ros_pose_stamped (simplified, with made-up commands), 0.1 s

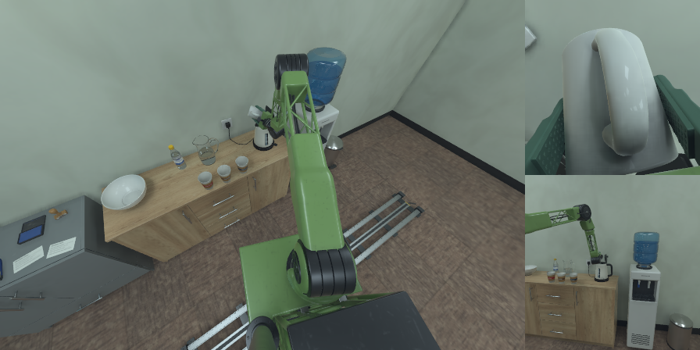R 1099 -12 1092, 90 43 2, 15 -35 93, 78. Base. Camera 12 179 1838, 58 -13 -81, -22 -98 0
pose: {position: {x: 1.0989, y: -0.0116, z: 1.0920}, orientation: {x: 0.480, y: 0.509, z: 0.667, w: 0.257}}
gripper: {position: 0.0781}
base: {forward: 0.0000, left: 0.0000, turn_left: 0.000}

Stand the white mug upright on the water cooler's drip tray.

pose: {position: {x: 1.0973, y: -0.0167, z: 1.0984}, orientation: {x: 0.476, y: 0.471, z: 0.701, w: 0.245}}
gripper: {position: 0.0640}
base: {forward: 0.0000, left: 0.0001, turn_left: 0.000}
